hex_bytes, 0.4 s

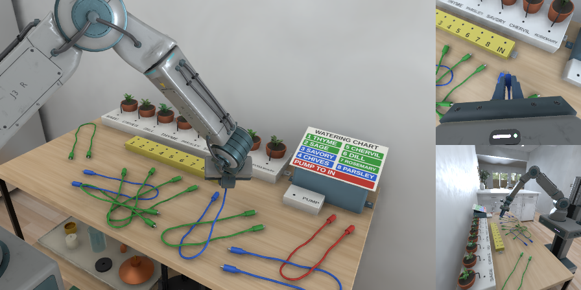R 41 546 743, -1 82 58, 100 -1 3, 12. Base. Camera 625, 2 51 86, 100 -4 0

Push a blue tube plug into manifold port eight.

8C572F7FBACA5A02D1FFD800800800
